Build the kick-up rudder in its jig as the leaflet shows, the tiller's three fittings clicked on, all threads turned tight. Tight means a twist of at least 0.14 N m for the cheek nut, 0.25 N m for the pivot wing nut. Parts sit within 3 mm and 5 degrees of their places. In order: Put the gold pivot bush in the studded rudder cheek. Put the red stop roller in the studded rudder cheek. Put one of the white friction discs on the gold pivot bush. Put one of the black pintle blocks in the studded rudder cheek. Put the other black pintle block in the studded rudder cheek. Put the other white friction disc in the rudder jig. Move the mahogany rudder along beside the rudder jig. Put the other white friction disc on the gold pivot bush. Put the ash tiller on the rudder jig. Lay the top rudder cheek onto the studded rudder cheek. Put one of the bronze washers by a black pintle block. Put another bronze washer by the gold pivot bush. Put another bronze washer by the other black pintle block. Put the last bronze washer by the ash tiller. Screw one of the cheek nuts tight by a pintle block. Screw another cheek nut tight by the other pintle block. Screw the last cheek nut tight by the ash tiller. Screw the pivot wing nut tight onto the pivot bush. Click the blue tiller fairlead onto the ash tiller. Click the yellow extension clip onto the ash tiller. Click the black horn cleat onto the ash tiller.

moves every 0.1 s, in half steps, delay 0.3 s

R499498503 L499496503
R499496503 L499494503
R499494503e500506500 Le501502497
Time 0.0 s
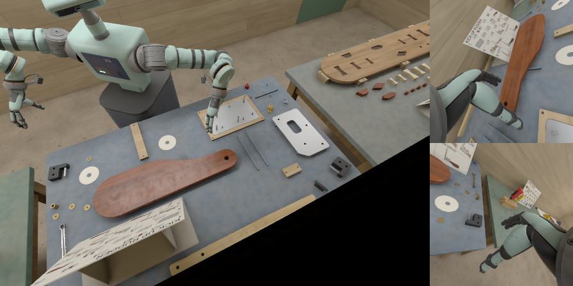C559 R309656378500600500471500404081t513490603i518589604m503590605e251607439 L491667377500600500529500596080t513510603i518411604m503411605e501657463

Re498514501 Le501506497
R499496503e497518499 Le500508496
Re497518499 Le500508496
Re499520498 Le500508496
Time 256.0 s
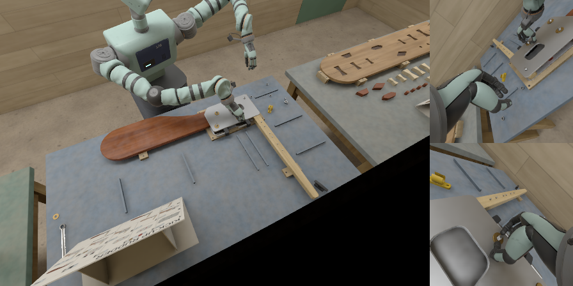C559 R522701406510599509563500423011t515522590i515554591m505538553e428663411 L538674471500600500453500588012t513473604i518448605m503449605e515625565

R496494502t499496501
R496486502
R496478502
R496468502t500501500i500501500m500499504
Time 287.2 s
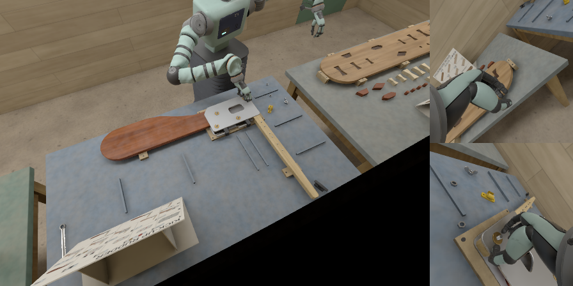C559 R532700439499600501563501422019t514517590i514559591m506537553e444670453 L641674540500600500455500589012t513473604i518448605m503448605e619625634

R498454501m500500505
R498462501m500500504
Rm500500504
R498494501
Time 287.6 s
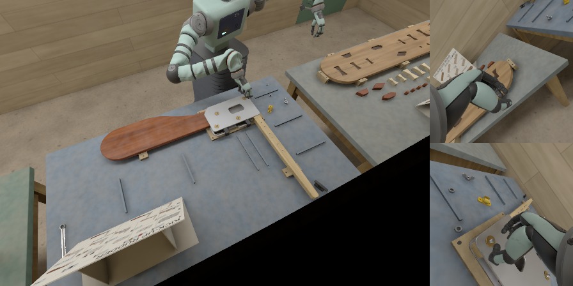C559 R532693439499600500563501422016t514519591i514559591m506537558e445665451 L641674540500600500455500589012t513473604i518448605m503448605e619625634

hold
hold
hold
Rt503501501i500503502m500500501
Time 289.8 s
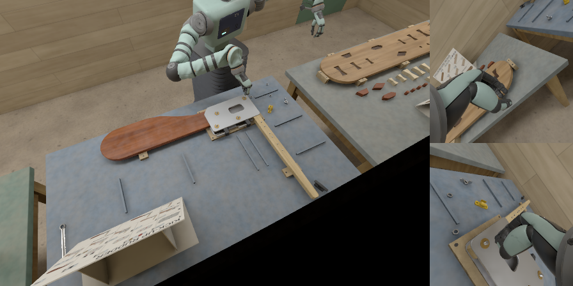C559 R532689439499600501563501422000t520539569i514544606m505537563e445663451 L641674540500600500455500589012t513473604i518448605m503448605e619625634

R547494424492500486500e543536498
R551494415489498485500
R555496413487498486500
R555494413486500484500
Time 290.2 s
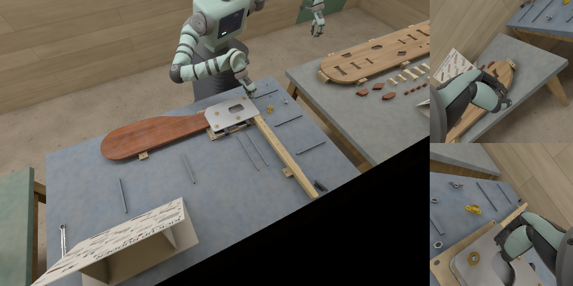C559 R540689427506600497563494422000t518537568i515541605m505536562e451668450 L641674540500600500455500589012t513473604i518448605m503448605e619625634

R553494414486500484500
R553500414486500484500
R553508414486500484500
R544520427486500484500
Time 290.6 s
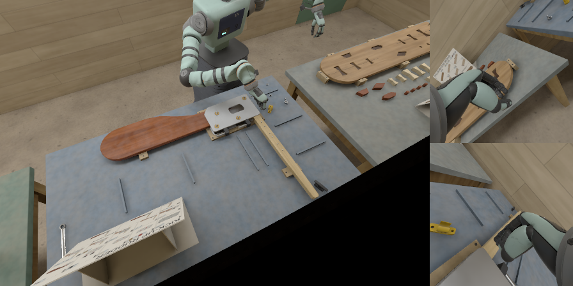C559 R553688407516598490562482424000t518537567i515540605m505536562e463672450 L641674540500600500455500589012t513473604i518448605m503448605e619625634

R530536451490500487500
R516540473491500491500
R504534489
R499526498
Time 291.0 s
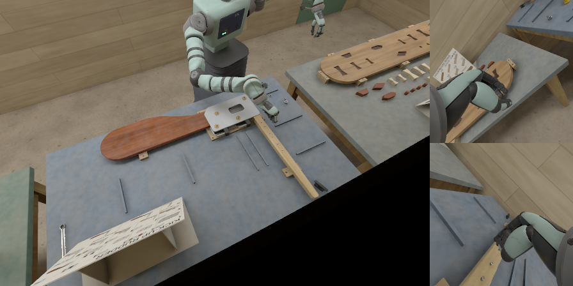C559 R563694391525595483560471426000t518537567i515540605m505536562e474674451 L641674540500600500455500589012t513473604i518448605m503448605e619625635

R498520501
R496518502499500498500
R496516502
R498510501
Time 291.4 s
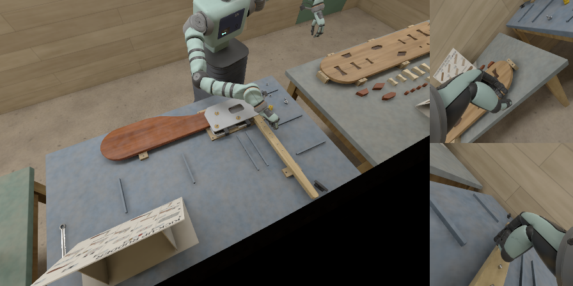C559 R564700390527594481560468426000t518537567i515540605m505536562e475678452 L641674540500600500455500589012t513473604i518448605m503448605e619625635

hold
hold
hold
R494498501
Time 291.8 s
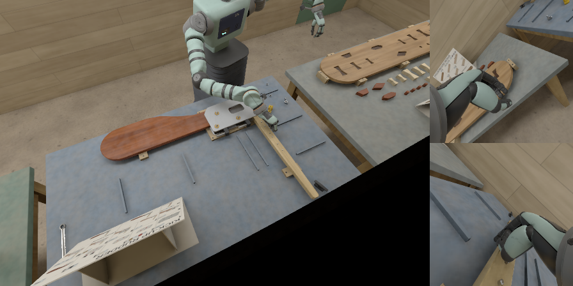C559 R564703390528594481559467427000t518537567i515540605m505536562e475679453 L641674540500600500455500589012t513473604i518448605m503448605e619625635

R490498498
R488496499
R488496499
R488496497
R489496496
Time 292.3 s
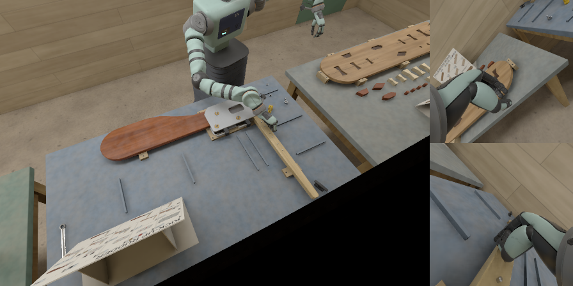C559 R563703389528594481559467427000t518537567i515540605m505536562e473679453 L641674540500600500455500589012t513473604i518448605m503448605e619625635

R489496496
R488496497
R488498497i499500500
R488498497
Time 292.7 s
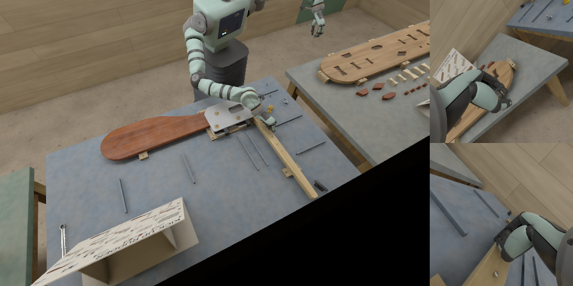C559 R561703388528594481559467427000t518537567i515540605m505536562e472679453 L641674540500600500455500589012t513473604i518448605m503448605e619625635

R488496497
hold
hold
R496494500i500498499
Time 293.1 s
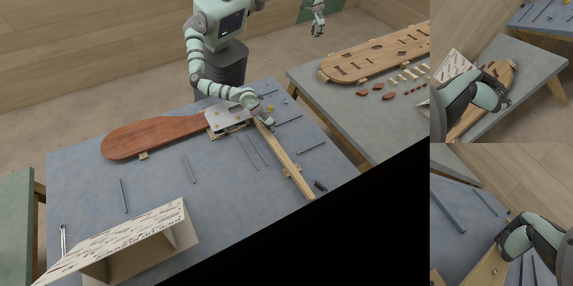C559 R560703388528594481560467427000t518537567i514541605m505536562e471679453 L641674540500600500454500589012t513473604i518448605m503448605e619625635

R501492502
R503484503
R506474504i500498499
R505462506i500499500
R502452505i500498500
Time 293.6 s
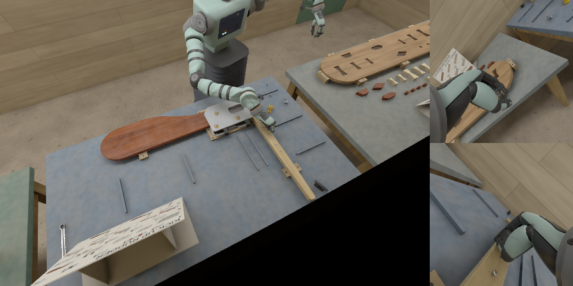C559 R561702388528594481559467426000t518537567i515540604m505536562e472678452 L641674540500600500455500589012t513473604i518448605m503448605e619625635

R501444502i500499500
R498444501i500501500
R498464501
R499486503
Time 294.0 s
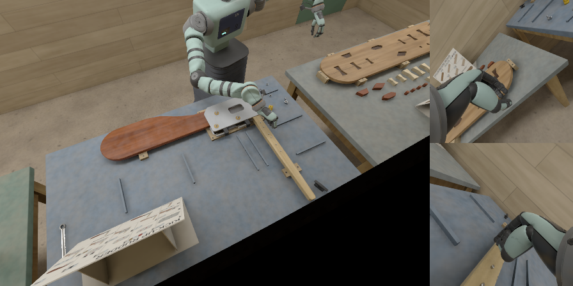C559 R562693389528594481559467427000t518537567i515538604m505536562e473675451 L641674540500600500455500589012t513473604i518448605m503448605e619625635

hold
Ri500501500
R494498501
R477500493i500501500
R459506483i500501500
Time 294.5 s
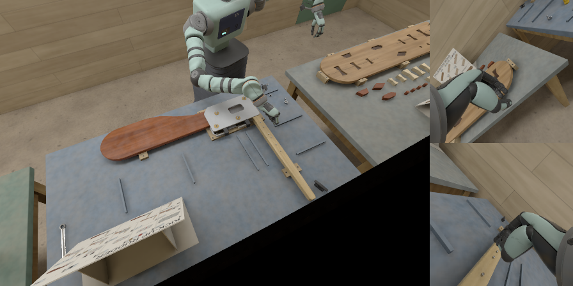C559 R562688389528594481559467427000t518537567i515538604m505536562e473673450 L641674540500600500455500589012t513473604i518448605m503448605e619625635

R445518477
R440528475i500501500
R455536483
R476538491i500501500
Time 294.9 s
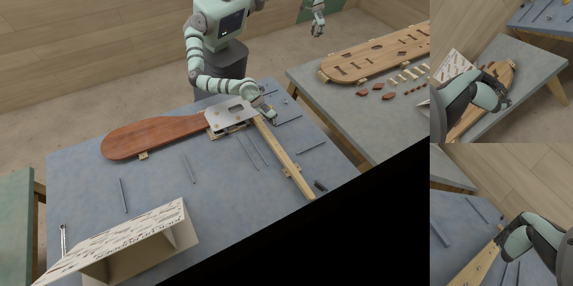C559 R556690386528594481559467427000t518537567i515537604m505536562e468674450 L641674540500600500455500589012t513473604i518448605m503448605e619625635

R489532496
R496524502
R499520503i499500500
R499516503
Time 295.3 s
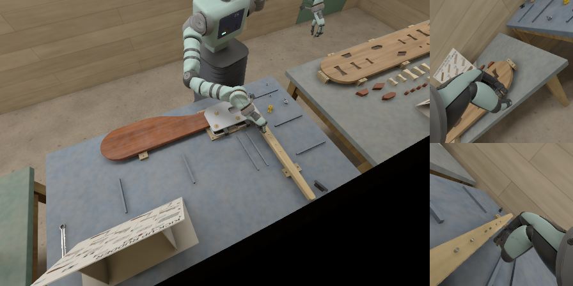C559 R548698382528594481559467427000t518537567i515537603m505536562e463677452 L641674540500600500455500589012t513473604i518448605m503448605e619625635

R502508504i500501501
R504500505i500502501
R507496506i500502501
R507496506i499502501
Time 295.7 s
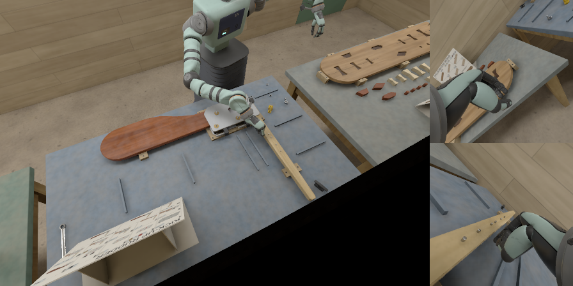C559 R548703382528594481559467426000t518537567i515537604m505536562e464679452 L641674540500600500455500589012t513473604i518448605m503448605e619625635

R504496505
R504496505
hold
hold
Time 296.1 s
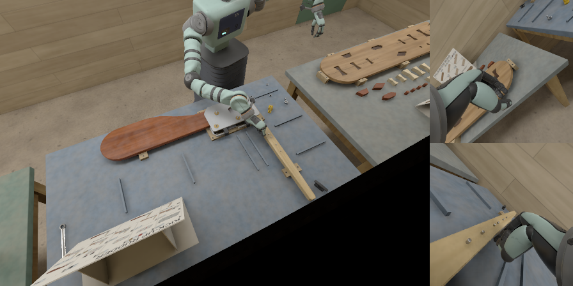C559 R550703383528594481559467427000t518537567i515540604m505536562e465679452 L641674540500600500455500589012t513473604i518448605m503448605e619625635

hold
R502498504i500501500
R504498505i500502501
hold
hold
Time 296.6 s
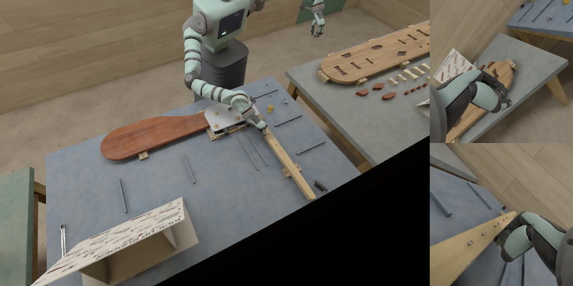C559 R551703383528594481559467427000t518537567i515539604m505536562e465679452 L641674540500600500455500589012t513473604i518448605m503448605e619625634

hold
R494496501
R490496498
R488494497e495492498
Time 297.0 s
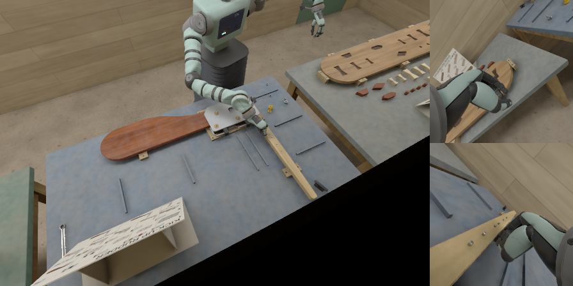C559 R551703384528594481559467427000t518537567i515540605m505536562e465679452 L641674540500600500455500589012t513473604i518448605m503448605e619625634

R488490497i499500500e496490495
R493482499e500490496
R498474501502500504500
R500462500511502515500
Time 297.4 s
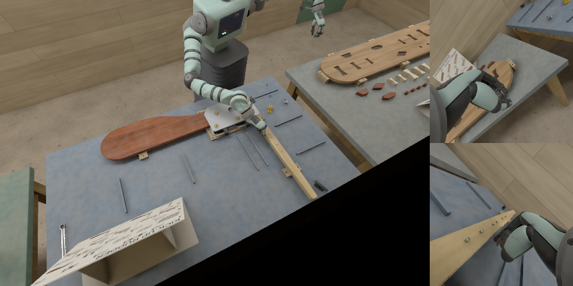C559 R549703383528594481559467427000t518537567i515540605m505536562e464678452 L641674540500600500455500589012t513473604i518448605m503448605e619624635

R502452499518502525500
R504440498524500533500
R504434498526500537500
R503454501516500526500
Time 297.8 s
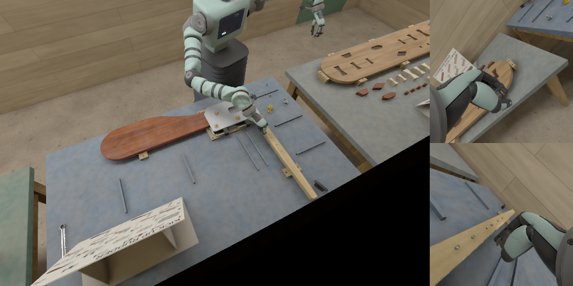C559 R549696383518598488562479424000t518537567i514540605m505536562e468671449 L641674540500600500454500589012t513473604i518448605m503448605e619625635

hold
hold
hold
hold
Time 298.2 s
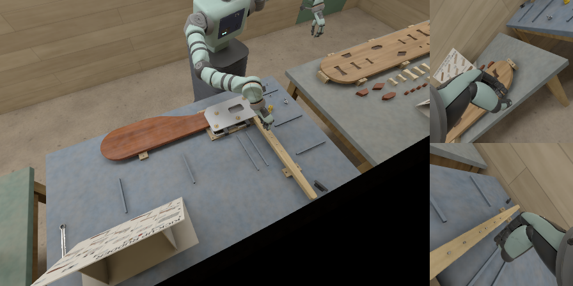C559 R550687383500600500564500423000t518537567i514540605m505536562e480659448 L641674540500600500455500589012t513473604i518448605m503448605e619625635

hold
Rt500500502i500502501
Rt499499513i498514503
Rt497485531i498532503
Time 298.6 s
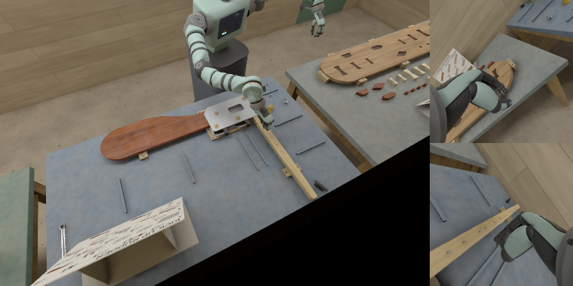C559 R549687382500600500564500423000t518537567i514540605m505536562e480659448 L641674540500600500455500589012t513473604i518448605m503448605e619625635

Rt496462535i499539501
Rt496456524i500535497
Ri501524495
Rt499482498
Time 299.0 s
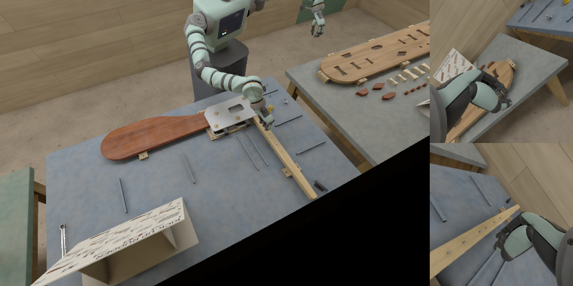C559 R549687382500600500564500423012t515526596i512565608m505536562e480659448 L641674540500600500455500589012t513473604i518448605m503448605e619625635

Rt500492498i500507498
Rt500496499
hold
hold
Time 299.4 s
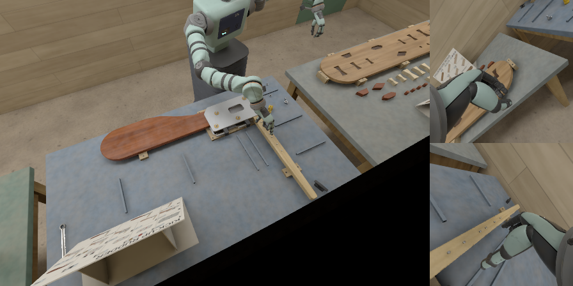C559 R549687382500600500564500423057t513491604i513586605m505536562e480659448 L641674540500600500455500589012t513473604i518448605m503448605e619625635

R494496529500502500500t500502501i500498501
R492498559500506500500t500507501i500493501
R488498580502508499500t500510499i500489496
R489498595502510499500t500512494i500488491
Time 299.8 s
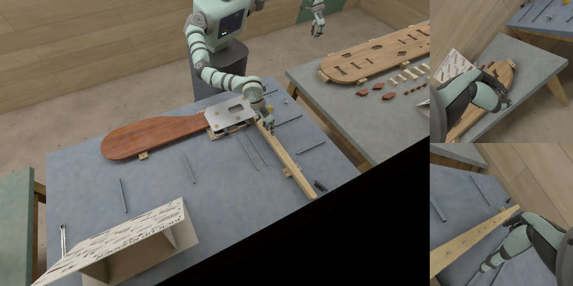C559 R549687385500600499563500422060t513490603i513588604m505536562e478661448 L641674540500600500455500589012t513473604i518448605m503448605e619625635

R487498602502512499500i500488486
R487498602502510499500i500490490
R489498602503510501500t497499492i500490494
R489500602503512501500i501490499
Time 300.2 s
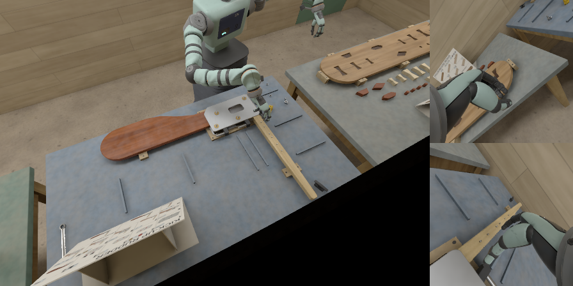C559 R547687404501600499557499418036t516506603i513572597m505536562e466665448 L641674540500600500455500589012t513473604i518448605m503448605e619625635

R489498602503512501500t499499488
R487500602503510501500t500506492
R487504602503510501500t500511495i500496500
R489512597503510501500t500510497i500497500
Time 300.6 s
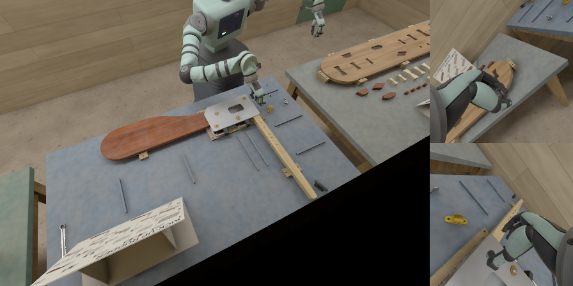C559 R545688427501600499550498413029t513506596i514560592m505536562e460665448 L641674540500600500455500589012t513473604i518448605m503448605e619625634

R491530581503510501500t500509499
R492548561503510501500t500503499
R495550533t500500499i500496498m500500499
R497542512501502502500t501500500i500499500m500501500
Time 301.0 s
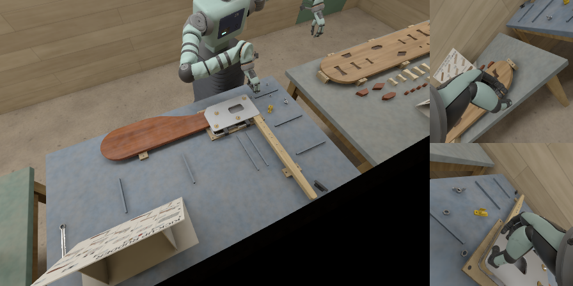C559 R542693449501600499542499409016t513518591i514557592m505536562e461663448 L641674540500600500455500589012t513473604i518448605m503448605e619625634

R497524503t501503500
Rt501504500m500500501
Rt500501499i500499499
Rt500502500i500501500
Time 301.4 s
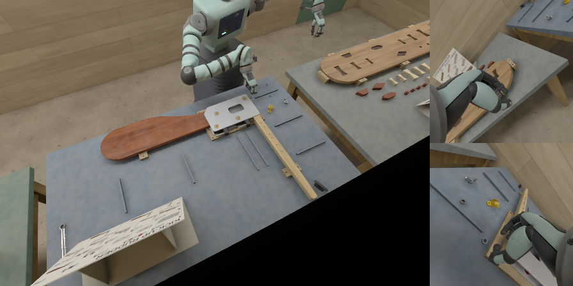C559 R542701451500600499540499408014t514519591i514555591m505537562e462668449 L641674540500600500455500589012t513473604i518448605m503448605e619625634

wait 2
R504514500500506500500
R511528499500512500500
R509532500500512500500
R503530501501508497500
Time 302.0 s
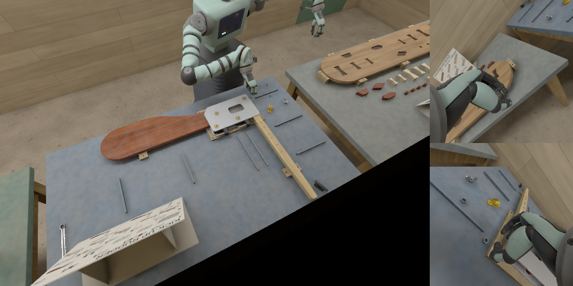C559 R542702451500600500540500408012t514522591i514556592m505536563e463669449 L641674540500600500455500589012t513473604i518448605m503448605e619625634

R498524501501504497500
R498520501
R498518501
R498514501
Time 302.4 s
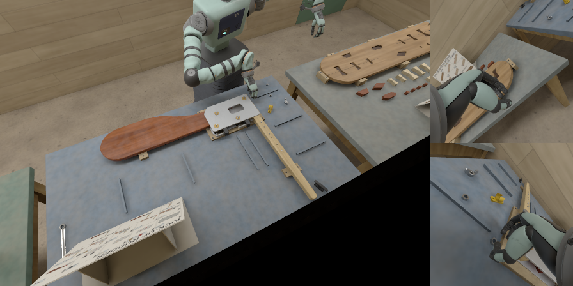C559 R544709451500600500533500405011t514522591i514557592m505536563e465673450 L641674540500600500455500589012t513473604i518448605m503448605e619625634

hold
R496504502
hold
hold
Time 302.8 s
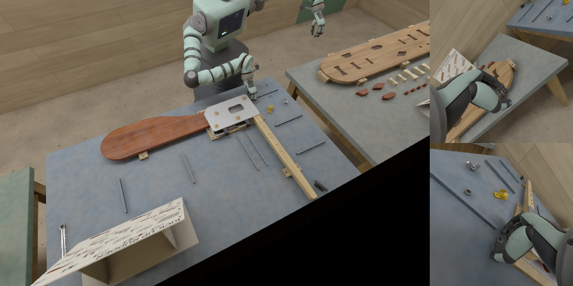C559 R544712451501600500532500405011t514522590i514556591m505536563e465675451 L641674540500600500455501589012t513473604i518448605m503448605e619625634

Rt500504500i500496501
R498502501
hold
Ri500496501
Rt500502500i500496501
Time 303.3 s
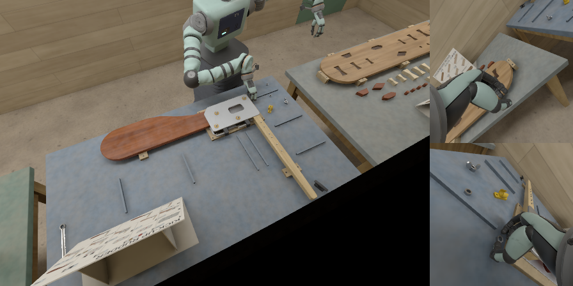C559 R544713451501600500532500405008t514525590i515554591m505536562e465675451 L641674540500600500455500589012t513473604i518448605m503448605e619625634

hold
Rt500502501i500496501
Rt500499500i500499500
Rt501502499i501497499m500500498
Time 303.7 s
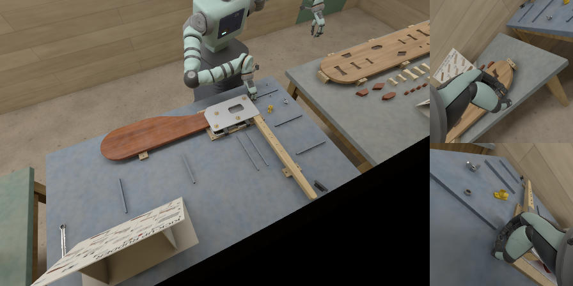C559 R544712451501600500532500405004t514527590i515551591m505536562e465675451 L641674540500600500455500589012t513473604i518448605m503448605e619625634

Rt501504497i501495497m500500497
Rt501505498
Rt501506498i501494498m500500497
R496500502m500500497
hold
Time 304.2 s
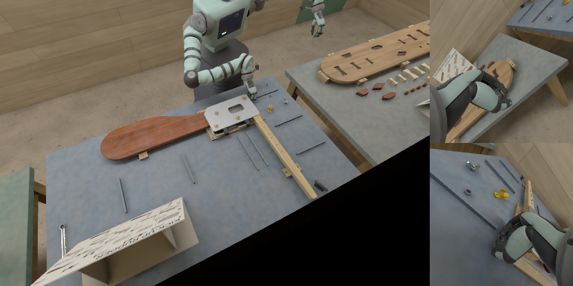C559 R544713451501600500532500405003t515528589i515550590m505536560e465675451 L641674540500600500455500589012t513473604i518448605m503448605e619625634

Rm500500497
hold
R496498502
R496494502m500500498
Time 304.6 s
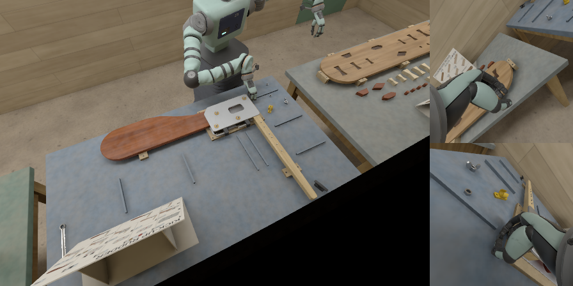C559 R544713451501600500532500405003t515528590i516550591m505536556e464675451 L641674540500600500455500589012t513473604i518448605m503448605e619625634

R498488501
R498482501
R496480502t501507497i501493497m500501499
R498478501
R498468501
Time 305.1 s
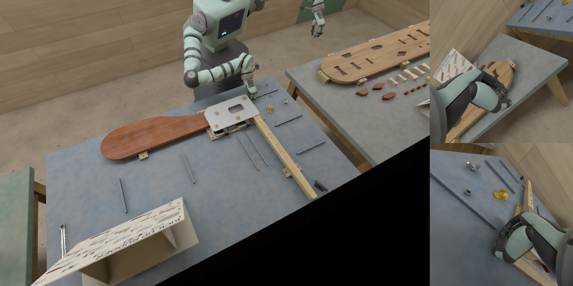C559 R544711451500600500533500405003t515528590i516549591m505536554e465674450 L641674540500600500455500589012t513473604i518448605m503448605e619625634

R498452501
R494436496500496500500
R484424485500486500500
R470428468500478500500e455474498
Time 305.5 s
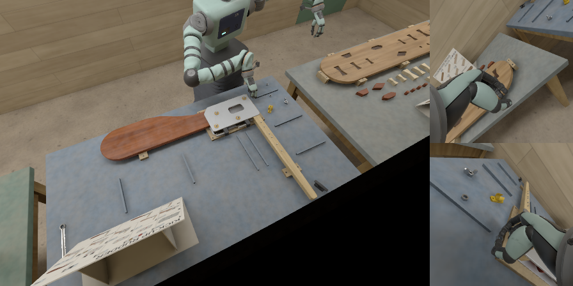C559 R544705451501600500533500405003t515528590i516549591m505537553e465669449 L641674540500600500455500589012t513473604i518448605m503448605e619625634

R451446445500474500500e428492506
R436468428500472500500e411500516
R431486421500470500500e410504524
R431494421500470500500e418502527
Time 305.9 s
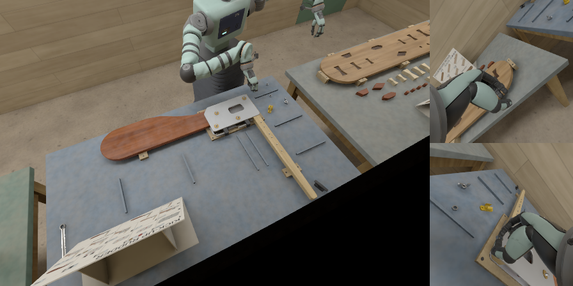C559 R540691446500600500544500410003t515528590i516549591m505537553e455663448 L641674540500600499455500589012t513473604i518448605m503448605e619625634

R433498421498470501500e430502525
R433496421498470501500e443502524
R433498421498470501500
R431498421498470501500
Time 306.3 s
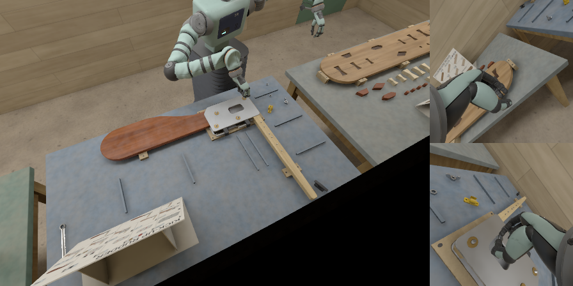C559 R523688426500600501565500424003t515528590i516549591m505537553e436663454 L641674540500600500455500589012t513473604i518448605m503448605e619624634

R432498423498470501500
R432500423498470501500
R434502422498470501500e515518495
R442510430498472501500
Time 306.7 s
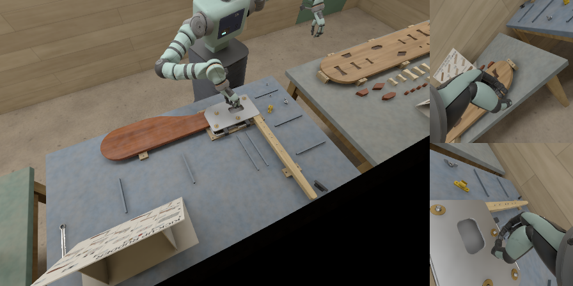C559 R511688410500600501579500439003t515528590i516549591m505537553e429663457 L641674540500600499455501589012t513473604i518448605m503448605e619625634

R454524446498476501500
R469532466498482501500
R484532485499490503500
R495524498499494503500
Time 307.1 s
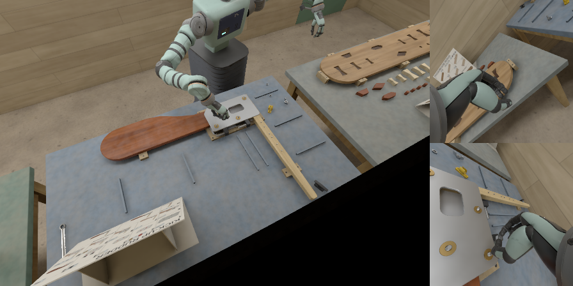C559 R497690393501600501591499458003t515528590i516549591m505537553e432666456 L641674540500600500455500589012t513473604i518448605m503448605e619625634

hold
R499500503
hold
hold
